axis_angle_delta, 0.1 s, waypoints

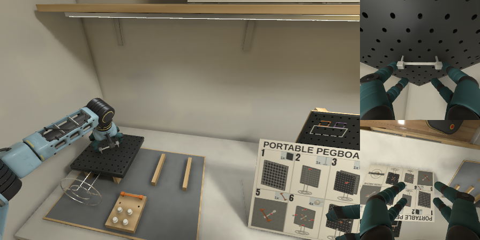R 382 -213 1155, 32 11 -94, -32 95 0, 55, tips 19 -36 131, 19 35 131, -19 36 131, -19 -36 131. L 544 527 989, 23 34 -91, -82 57 0, 79, tips 19 47 131, 19 -48 131, -19 -32 131, -19 32 131. Base. Head 21 34. Camera 136 32 1486, 77 30 -57, 36 -93 0

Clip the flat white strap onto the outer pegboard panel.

right position: 0.0 0.0 0.0; rotation: 0.97 -0.24 -0.03 0.1; gripper: 5.6; thumb: 0.0 0.0 0.0; index: 0.0 0.0 0.0; middle: 0.0 0.0 0.0; ring: 0.0 0.0 0.0
left position: 0.0 0.0 -1.2; rotation: 0.07 0.09 0.99 0.2; gripper: 6.3; thumb: 0.0 -0.5 0.0; index: 0.0 0.8 0.0; middle: 0.0 -0.6 0.0; ring: 0.0 0.6 0.0
base: 0.0 0.0 0.0
head: -0.9 0.3
